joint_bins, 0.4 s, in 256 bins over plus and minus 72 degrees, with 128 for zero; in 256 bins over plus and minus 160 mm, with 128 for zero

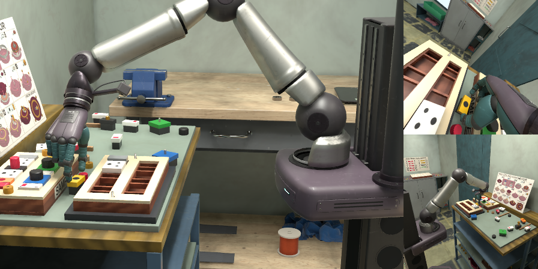R joints 24 42 27 77 22 55 -85, 622 46 64, 0 0 -100, 35 94 0, 33, tips 15 14 124, 15 80 125, 6 44 74, -10 41 66, -21 39 60. Torso joints 623. Base. Camera 510 1387 547, -12 -95 -29, -99 12 0

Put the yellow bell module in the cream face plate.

128 130 128 129 128 126 127 66 128 133 128 128 124 128 128 128 128 128 128 128 128 128 128 128 128 128 128
